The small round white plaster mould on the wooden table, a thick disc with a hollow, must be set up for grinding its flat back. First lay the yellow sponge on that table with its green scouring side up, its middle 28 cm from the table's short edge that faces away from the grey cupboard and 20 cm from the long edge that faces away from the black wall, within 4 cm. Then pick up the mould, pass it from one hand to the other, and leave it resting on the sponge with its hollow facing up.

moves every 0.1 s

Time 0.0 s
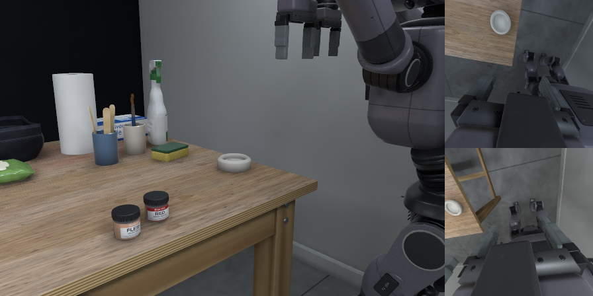C514 R578497536501600500573499569094e639453572 L545497476500600501573499569094e549459406

hold
R500502500 L500502500
R500508500e500508500 L500508500e500508500
R500516500e500517500 L500516500e500517500
R500523500e500523501 L500523500e500523500
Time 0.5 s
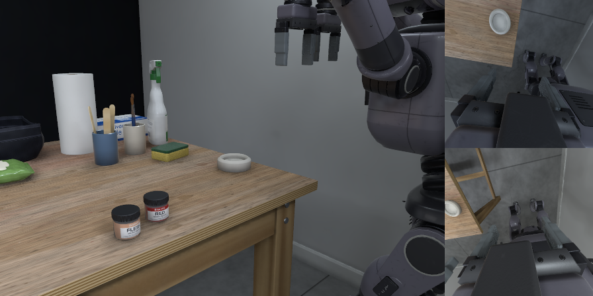C514 R578502536501600500573499569094e639457573 L545502476500600501573499569094e548463405

R500527500e500524502 L500528500e498524499
R500525500e500522501 L500525500e499523499
R500523500e500521500 L500522500e500522500
R500520500e500521499 L500519500e501521500
R500520500e500522500 L500521500e500521500
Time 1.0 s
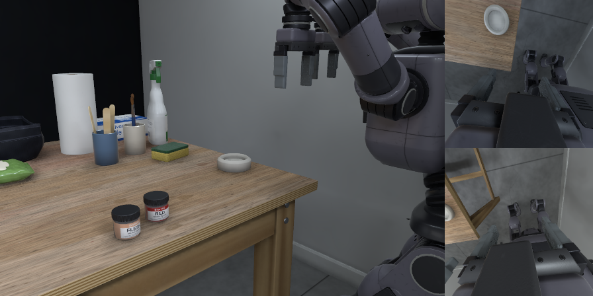C514 R578514536501600500573499569094e639469573 L545515476500600501573499569094e548475405

R500521500e500521500 L500521500e500521500
R500520500e500521500 L500520500e500521500
R500515500e501519498 L500515500e502519501
R500507500e500511498 L500507500
hold
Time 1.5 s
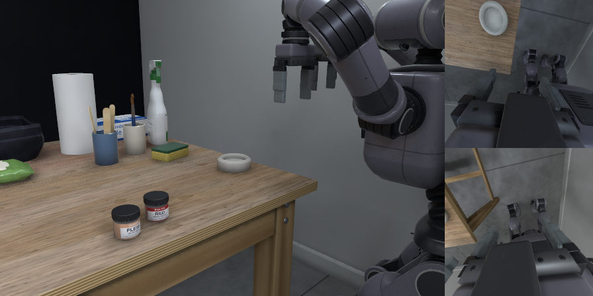C514 R578522536501600500573500569094e639479572 L545522476500600501573499569094e549484406

hold
hold
hold
L492501503500495501490
L484501507500490501500
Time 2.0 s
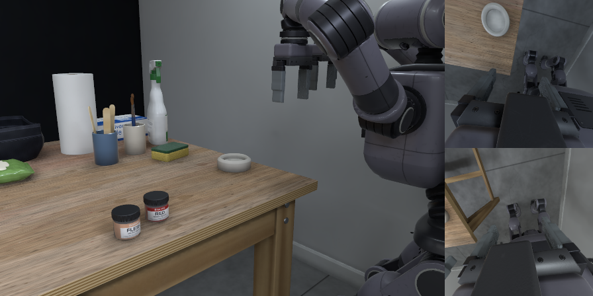C514 R578522536501600500573499569094e639478573 L542522477499600501569500572094e549484406

L474502511500484501500
L467502514500480502500
L462502516501477503500
L459502517501475504500
L458504517501475504500
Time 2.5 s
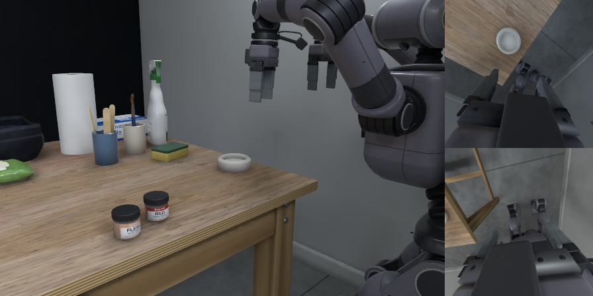C514 R578522536501600500573499569094e639478573 L524523485495600500536501593084e547478414

L459505517501475503500
L459507516501474503500e490495526
L459509515500474504500e486500526
L459512515500474504500e482506525
L460513515501475504500e480511524
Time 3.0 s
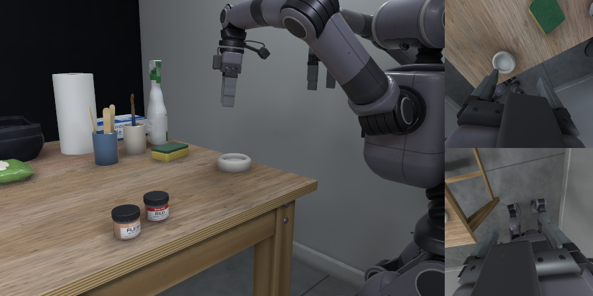C514 R578522536501600500573499569094e639478572 L502528493490599497489502599084e541476428

L461516513501474504500e482512524
L461518513501474504500e483512525
L462519513501475504500e482514526
L462520512501475503500e482518526
L462522512501474503500e485517530
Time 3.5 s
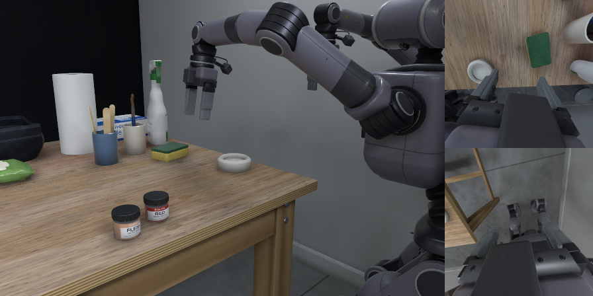C514 R578522536501600500573499569094e639478572 L481538499488599493445499583084e531483442

L463522512501475504500e489515533
L466519511501477504500
L471516509501480503500
L478512507500485502500
L485508505500490502500
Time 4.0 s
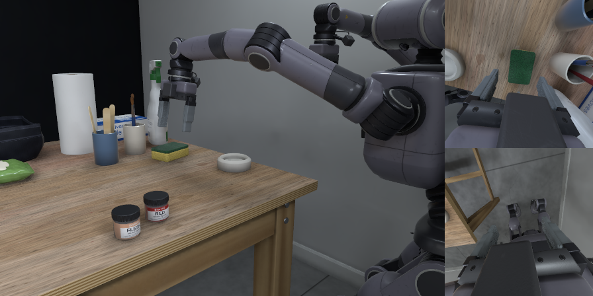C514 R578522536501600500573499569094e639479572 L466547504487598489419496558084e526491459

L492504502500495501500
hold
hold
hold
L501511500
L501523499
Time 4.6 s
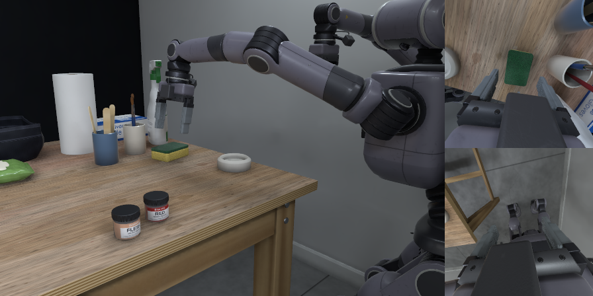C514 R578522536501600500573499569094e639479572 L465549504486598488417495556084e525493461

L499532497
L498532497
L498529497
L497523497
L498513499
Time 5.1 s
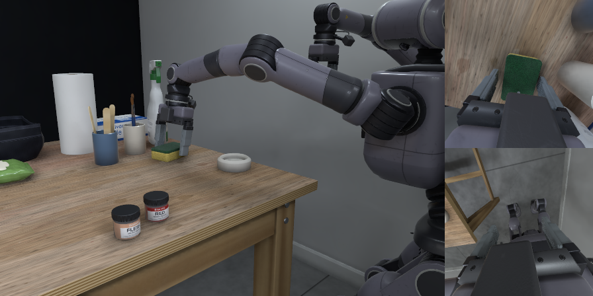C514 R578522536501600500573499569094e639479572 L464564503486598488417495556084e523498460

hold
hold
L500499500
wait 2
L500500500501500500466
hold
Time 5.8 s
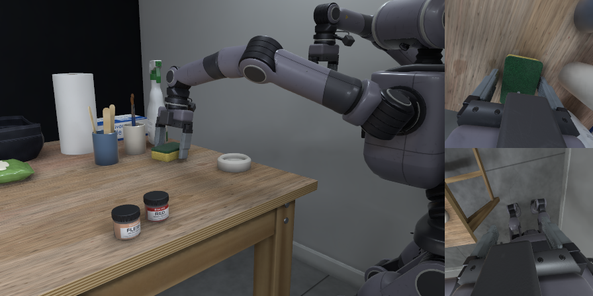C514 R578522536501600500573499569094e639479572 L463565502486598489417495556084e523498460

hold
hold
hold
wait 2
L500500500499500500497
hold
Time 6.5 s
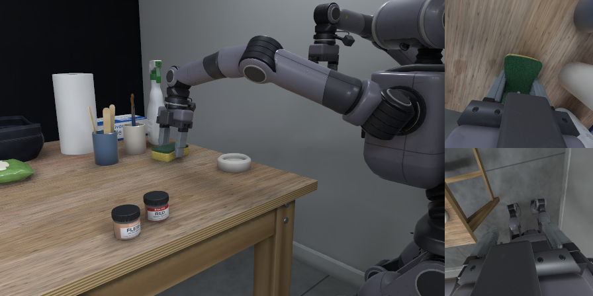C514 R578522536501600500573499569094e639479572 L463565503486598489417495556051e523498460

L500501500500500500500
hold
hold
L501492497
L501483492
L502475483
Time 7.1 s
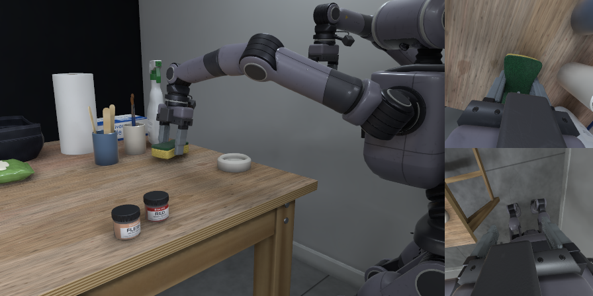C514 R578522536501600500573499569094e639479572 L464562501486598489417495556054e523497458

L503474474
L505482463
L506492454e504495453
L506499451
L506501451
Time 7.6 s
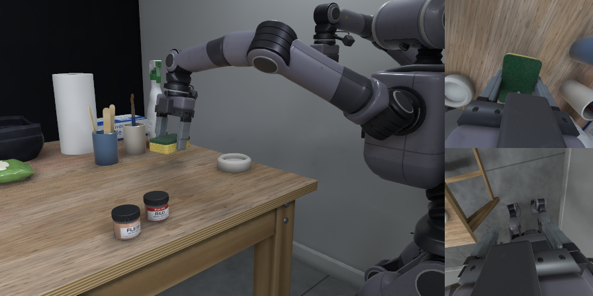C514 R578522536501600500573499569094e639479572 L466554481486598489417494556065e526492437

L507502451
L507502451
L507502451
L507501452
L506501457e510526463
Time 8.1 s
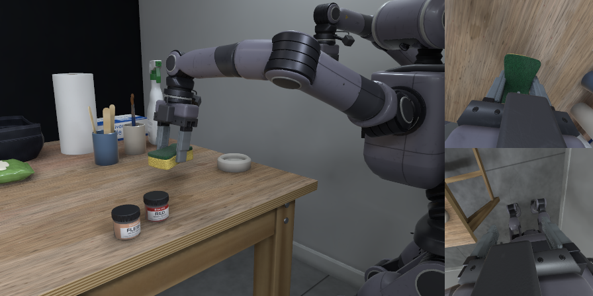C514 R578522536501600500573500569094e639479572 L470555455486598489417494556052e532499413

L505501463
L503501472
L502500481
L501500489
hold
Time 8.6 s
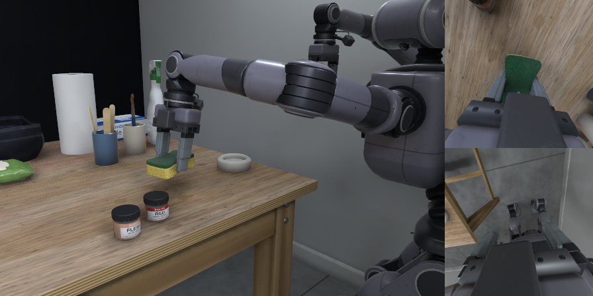C514 R578522536501600500573500569094e639479573 L472555442486598489417494556051e536509403

hold
hold
L500509500
L500519500
L500524500
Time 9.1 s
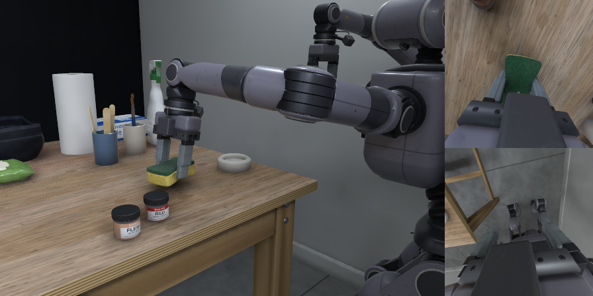C514 R578522536501600500573499569094e639479572 L472561442486598488417495556051e535511402

L500521501
L501512501
L500504500
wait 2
L500501500500500500531
hold
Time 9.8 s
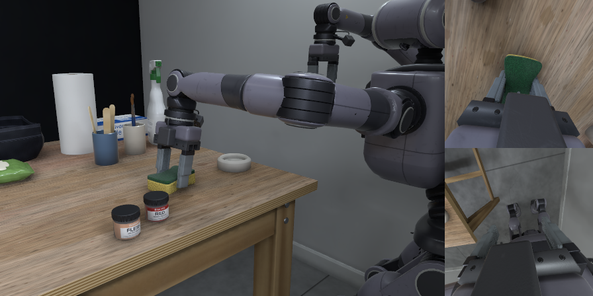C514 R578522536501600500573499569094e639479572 L472565442486598488417495556051e535514402

hold
hold
hold
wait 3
L500499500
L501492500
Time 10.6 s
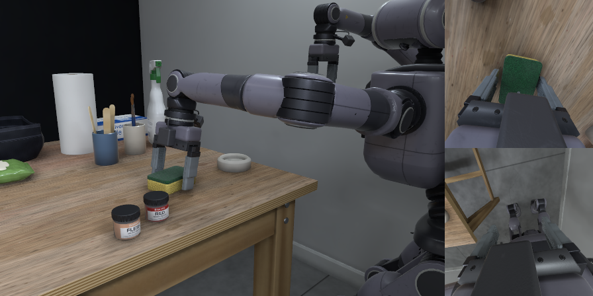C514 R578522536501600500573499569094e639479572 L472565442486598488417495556082e535514402

L501483501
L502475502
L502473502
L502475501
L502482501
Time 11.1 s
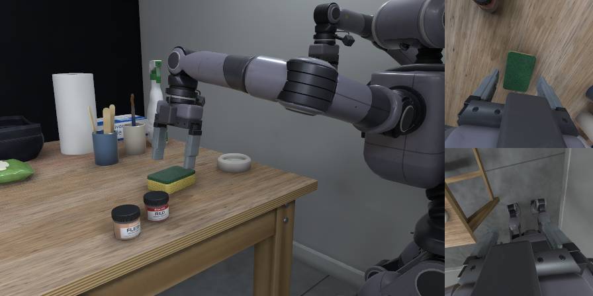C514 R578522536501600500573499569094e639479572 L473552443486598488417494556082e536508403

L500490500
L500497500
hold
hold
R495506495496500504468 L507498507501500499460
R488513490492500509500 L515495515502501499460
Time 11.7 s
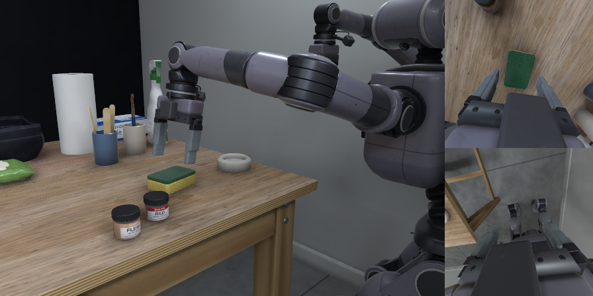C514 R577523535499600498573502569094e639479573 L474550444486598489417495556082e536506403

R482520486488500514500 L525492523503501499460
R477525481485501517500 L532492529503501498460e501499499
R475527478483501520500 L536493533503502497460
R473528477482501521500 L538495536504502497460
R473527477481501522500 L539497537504502498460
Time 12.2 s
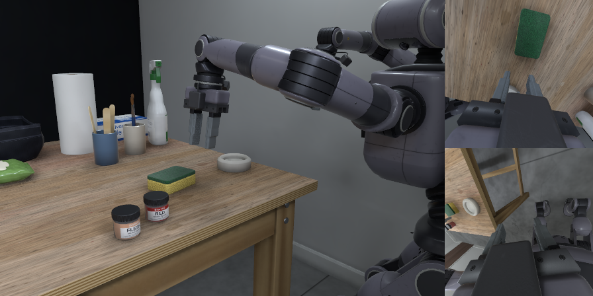C514 R566536525469591472567542562062e640489585 L491547459489599495419494558022e537504403

R472527476481501522500e500528518 L540499538505502497479
R473526476481501522500e497527513 L537501535504501497500
R474524477482500522500e494526509 L532502530504501497500
R479520481485500518500 L522503521
R483516485488500514500e492510498 L513502513502501499500
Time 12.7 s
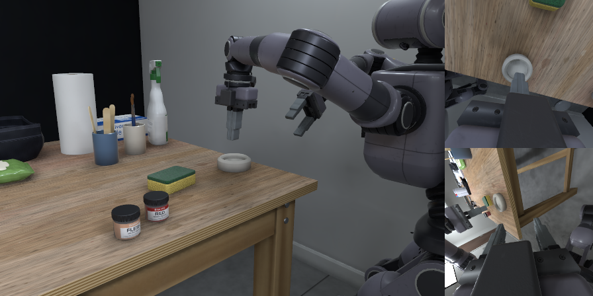C514 R553548513440560447544580540062e638503591 L508547476493600501420494560000e537497408

R485513487490500512500e491514498 L509501508
R486514487490500512500 L507501506501500499500
R485516485488500514500
R482516485486501516500
R480518485486501517500
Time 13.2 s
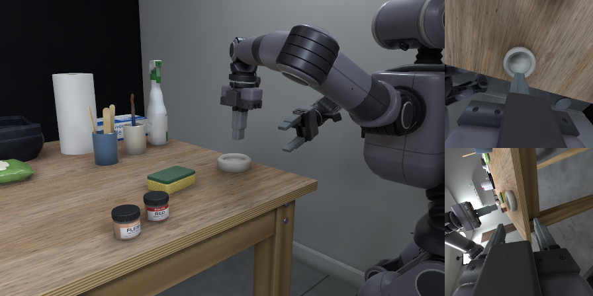C514 R545556505429531437523595520062e633532592 L511547479494600502420494560000e537496409

R481518485486501517500 L500500500
R484517486488501515500
R488514490490501511500
R493508494494501507500
hold
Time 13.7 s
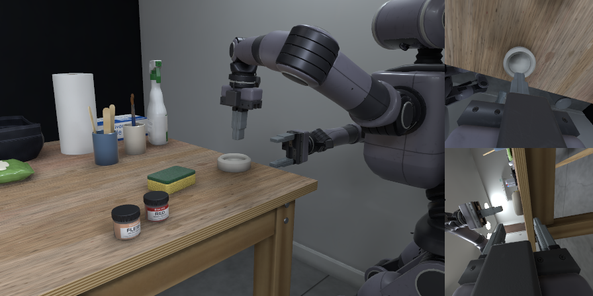C514 R537563498424501435501600500062e635564580 L511547479494600502420494560000e537496409

hold
hold
L500501500
L500508500
L500516500
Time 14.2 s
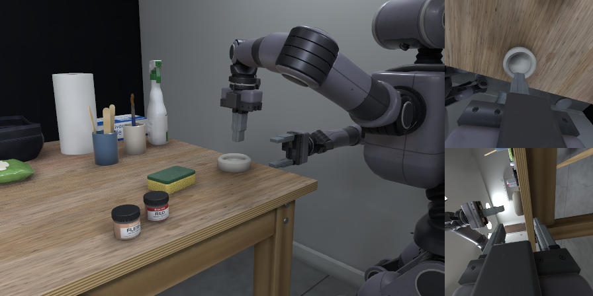C514 R537563498424500435500600500062e635564580 L511550479494600502420494560000e536496409

L499519500
L500519501
L500518501
L500516500
L500514500
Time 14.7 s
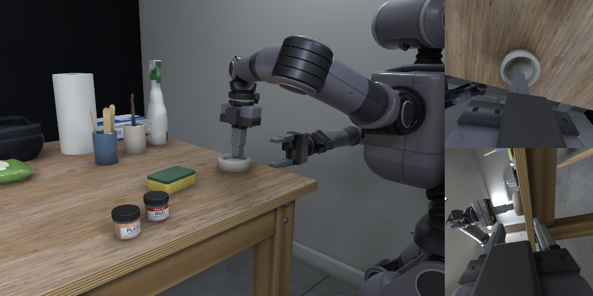C514 R537563498424500435500600500062e635564580 L511559479494600502420494560000e535500409

L501512500501501500500
L500508500
hold
hold
hold
L508499505501500497500
